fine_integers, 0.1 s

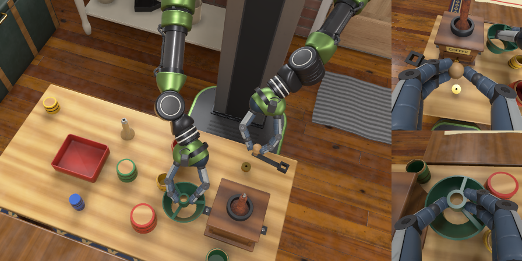R 613 -33 93, 76 12 -64, 15 -99 0, 22, tips 0 -20 145, 12 19 146, -12 19 146. L 444 106 155, 77 6 -64, 8 -100 0, 15, tips 0 17 144, 12 -15 146, -12 -16 145. Base. Camera 927 78 990, -49 -14 -86, -32 95 3
61318,-3337,9330,-27805,-2107,-12984,2185,0,-2019,14468,1152,1884,14625,-1152,1868,14616,44373,10619,15478,-28148,-1083,-13217,1509,0,1693,14442,1151,-1492,14569,-1152,-1560,14550,0,0,0

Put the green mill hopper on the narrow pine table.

61259,-3461,7980,-27830,-2135,-12962,694,0,-684,14005,1151,787,14245,-1151,805,14246,44328,10632,15507,-28143,-1078,-13228,7,0,162,13820,1151,-133,14001,-1152,-383,14112,-2,6,2
